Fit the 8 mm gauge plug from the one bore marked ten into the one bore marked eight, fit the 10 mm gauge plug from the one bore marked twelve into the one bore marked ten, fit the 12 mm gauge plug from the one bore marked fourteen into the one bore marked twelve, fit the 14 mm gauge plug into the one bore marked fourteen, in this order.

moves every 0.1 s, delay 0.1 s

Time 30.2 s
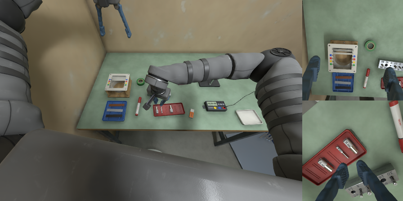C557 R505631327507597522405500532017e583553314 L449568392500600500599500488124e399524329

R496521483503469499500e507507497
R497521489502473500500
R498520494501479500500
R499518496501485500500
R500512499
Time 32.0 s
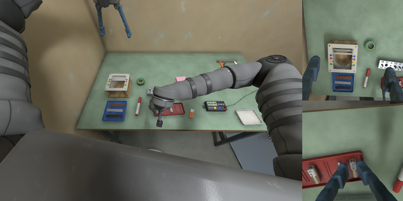C557 R504643322498597526400500491017e586558313 L449568392500600500599500488124e399524329

R499508500
R500507500
R500507500
R500507500
R500506500
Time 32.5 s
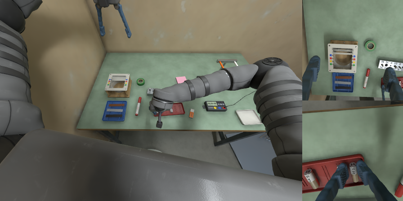C557 R504646322498597526400500491017e585560313 L449568392500600500599500488124e399524329

hold
hold
hold
hold
R500503500500499499483
hold
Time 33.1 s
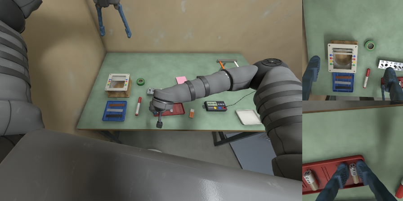C557 R504647322497597526400499491017e586560313 L449568393500600500599500488124e399524329

hold
hold
hold
hold
R501494500500501500500
R501486500500502500500
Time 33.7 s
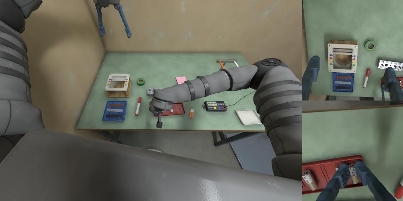C557 R504647322497597526400500490012e585560313 L449568393500600500599500488124e399524329

R501482500499507500500
R501482499498513499500
R501484499495520500500e494498502
R501483500493525500500e495501502
R501481501491529502500
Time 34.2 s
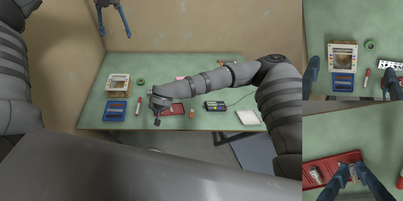C557 R504640322501597523400500506012e584557314 L449568393500600500599500488124e399524329

R502479501489532503500
R502478501488534504500
R503478503487535506500
R504479506486535508500
R505480508486534510500
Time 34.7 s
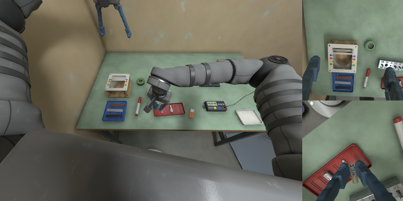C557 R505632323503600505414500551012e587559312 L449568393500600500599500488124e399524329

R507482511487534511500e525521486
R508484514488534513500
R509489517489533515500
R510493519490533517500
R510496520492532518500
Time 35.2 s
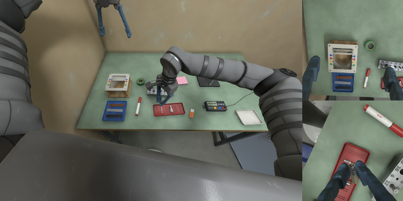C557 R508625328483598490448500585012e599569305 L449568393500600500599500488124e399524329

R510498521493533519500
R511499522494532520500
R511499523496532522500
R511499524498531523500
R511498524501531524500
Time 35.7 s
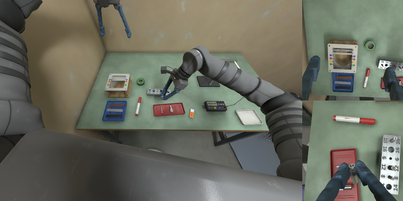C557 R512624337453588496492500600012e611585291 L449568393500600500599500488124e399524329

R512498525503530524500e520545447
R513497525505529525500
R513498526507528525500
R513497526509528525500
R513497526511526525500
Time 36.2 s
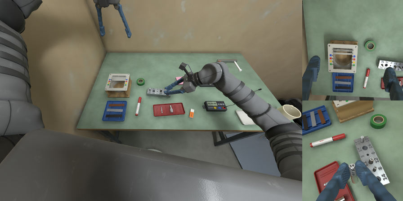C557 R517623347429566525533500594012e617603269 L449568393500600500599500488124e399524329

R513497525513524524500
R513501522514521522500
R511506518513517519500
R508513513512513515500
R504519509509509511500
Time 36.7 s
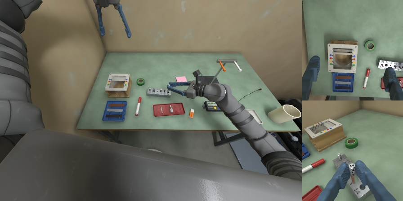C557 R522624357425536556560501580012e613618249 L449568392500600500599500488124e399524329

R502523505506505507500
R501524502
R501517501
hold
R500503500
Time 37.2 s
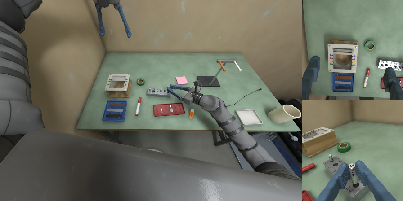C557 R523632358426526562565500576012e609622244 L449568392500600500599500488124e399524329

hold
hold
hold
R500502500
R500503499
R500504499
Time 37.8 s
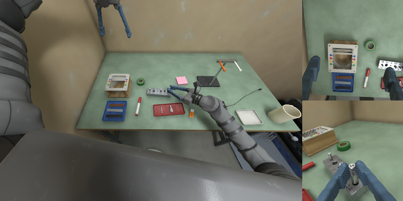C557 R523633358426526562564500576012e609622244 L449568393500600500599500488124e399524329

R500503499
R500503500
hold
R500502500
R500503500
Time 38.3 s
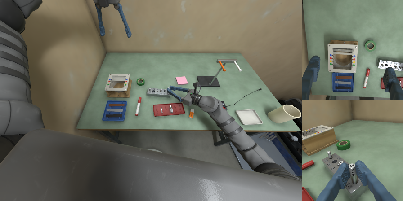C557 R523634358426526562565500576012e609623243 L449568392500600500599500488124e399524329

R500503500
R500503500
R500504500
R500506500
R500507500
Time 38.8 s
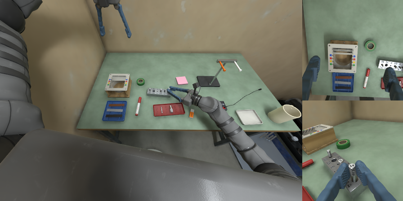C557 R523635358426526562564500576012e609623243 L449568392500600500599500488124e399524329

R500507500
R500507500
R500507500
hold
hold
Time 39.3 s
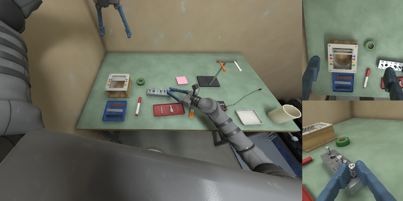C557 R523638358426526562564500576012e608624243 L449568393500600500599500488124e399524329

hold
hold
R500500500500500500510
R500500500500500500506
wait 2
R500499500
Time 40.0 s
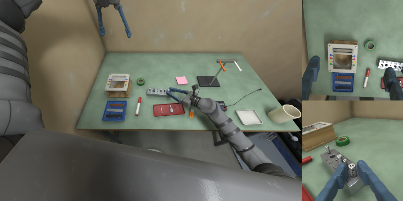C557 R523638358426526562564500576022e608624243 L449568392500600500599500488124e399524329

R500495500
R500489500
R500481500
R500475499500500500540
R502468498501500500540
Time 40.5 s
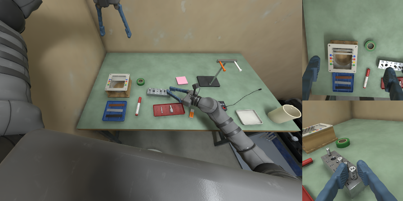C557 R523634358426526562564500576018e609622243 L449568392500600500599500488124e399524329

R505464496501500500540
R510463492500500500540
R515466487500500500540
R517471485500500500533
R517476485
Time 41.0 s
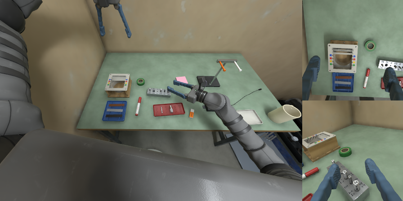C557 R526620355426526563565500576064e616617242 L449568392500600500599500488124e399524329

R513481488e512491489
R511485491
R506491494
hold
hold
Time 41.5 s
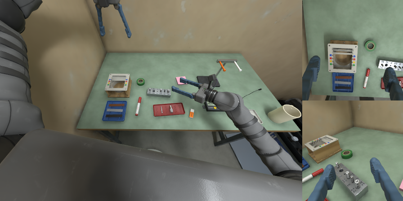C557 R531614351426526563565500576070e619614239 L449568393500600500599500488124e399524329

hold
hold
hold
hold
hold
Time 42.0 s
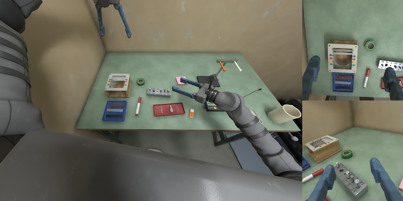C557 R531613351426526563565500576070e619614239 L449568392500600500599500488124e399524329

hold
hold
hold
hold
hold
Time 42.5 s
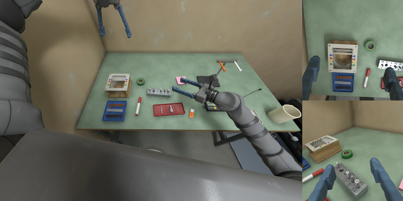C557 R531614351426526563565500576070e619614239 L449568392500600500599500488124e399524329

done
